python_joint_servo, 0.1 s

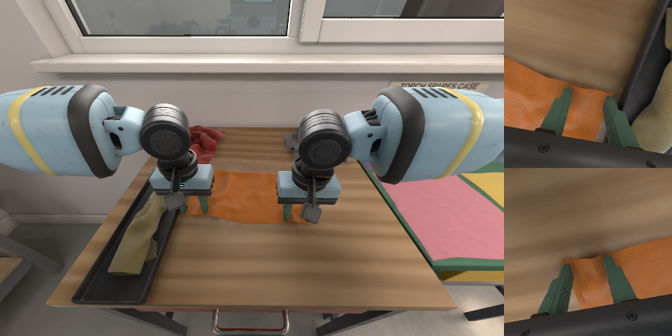R joints 143 31 -105 112 101 -79 79, 474 -106 796, 0 1 -100, 1 100 1, 40. L joints 143 34 -106 109 101 -80 72, 495 138 796, 0 1 -100, 1 100 1, 40. Torso joints 242. Base. Head 0 42. Camera 247 0 1148, 74 0 -67, 0 -100 0
right.servo_j([2.500, 0.537, -1.828, 1.955, 1.758, -1.376, 1.382])
right.gripper.move(0.040)
left.servo_j([2.499, 0.600, -1.843, 1.907, 1.755, -1.402, 1.252])
left.gripper.move(0.040)
torso.move(0.242)
base.move(0.000, 0.000, 0.000)
head.move(-0.002, 0.733)

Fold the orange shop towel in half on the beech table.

right.servo_j([2.514, 0.539, -1.815, 1.953, 1.775, -1.392, 1.378])
left.servo_j([2.513, 0.601, -1.830, 1.902, 1.772, -1.421, 1.247])
